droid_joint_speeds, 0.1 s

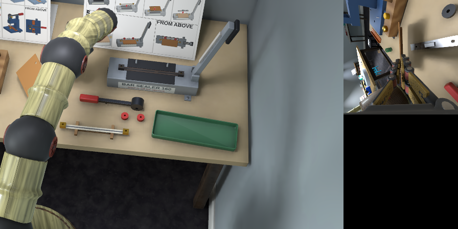R joints 31 60 16 55 34 86 123, 644 -193 109, -14 74 -66, 13 -65 -75, 1. Torso joints 286. Camera -391 -116 1665, 44 -24 -86, -30 -95 11

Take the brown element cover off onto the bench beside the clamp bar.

[0.00, 0.10, 0.01, -0.05, 0.01, -0.05, 0.03, 1.00, 0.000]
